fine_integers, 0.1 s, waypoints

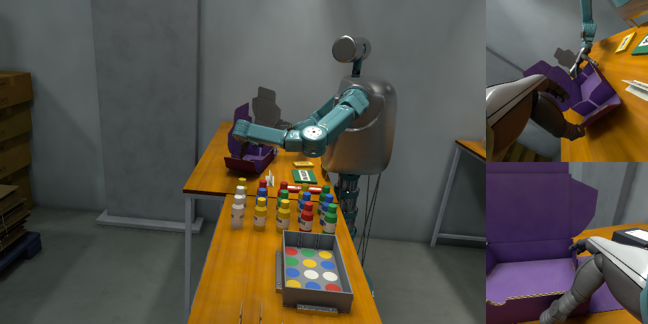R 452 -38 54, 40 56 -72, 87 -49 9, 96, tips 16 -28 114, 24 116 118, 3 122 116. L 490 285 146, 21 -36 -91, -8 92 -38, 66, tips 15 -6 124, 21 -85 125, 4 -89 125. Base. Camera 131 1799 658, 21 -91 -34, -97 -25 6
45229,-3820,5429,-22831,-13870,-9789,9600,1582,-2762,11415,2386,11619,11823,294,12155,11625,48985,28484,14632,-1725,28894,-5675,6639,1548,-568,12444,2078,-8504,12535,412,-8910,12528,0,0,0

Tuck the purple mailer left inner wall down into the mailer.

45318,-3836,4912,-22715,-13938,-9554,9600,1519,-2700,11394,2081,11601,11791,411,11878,11747,51016,33588,11820,-813,28730,-5708,5177,1549,-1683,12394,2075,-7818,12484,410,-8185,12525,2,10,-3
